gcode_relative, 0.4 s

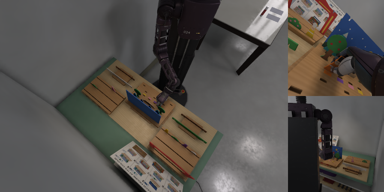R 424 -114 919, 27 -13 -95, 76 -58 29, 6, tips 12 30 104, 20 47 106, 5 49 105, -8 36 47, -18 35 43. Base. Camera 846 -175 1953, -42 -6 -90, -14 99 0

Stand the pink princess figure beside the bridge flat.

G91 G1 X-0.6 Y0.1 Z33.4 A0.0 B0.0 C0.0 S12.6
M100 (thumb) 1.0 -0.3 -0.1
M100 (index) -0.1 1.0 -0.1
M100 (ring) 0.1 -1.2 3.9
M100 (little) -0.3 -1.3 4.1
